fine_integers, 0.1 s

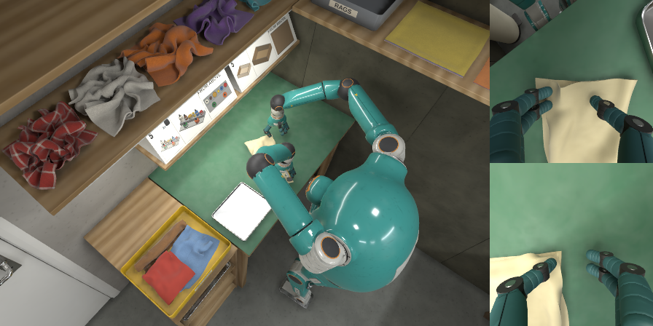R 520 -281 26, -3 -4 -100, -57 -82 5, 44, tips 0 -31 146, 12 30 146, -12 30 147. L 358 -91 18, 0 0 -100, 57 82 -1, 55, tips 0 36 145, 12 -36 146, -12 -36 146. Base. Camera 41 615 1422, 30 -41 -86, -79 -62 1
51954,-28052,2628,29487,-9331,-216,4368,0,-3095,14582,1151,2974,14630,-1152,2992,14654,35791,-9089,1774,-9466,-29939,77,5539,0,3648,14466,1152,-3580,14599,-1152,-3621,14599,0,0,0

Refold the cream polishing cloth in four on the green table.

51954,-28051,3328,29494,-9335,-213,4340,0,-3030,14500,1152,2911,14622,-1152,3002,14648,35639,-9249,1674,-9480,-29938,34,5471,0,3148,14466,1151,-3380,14599,-1151,-3421,14599,-16,-4,1
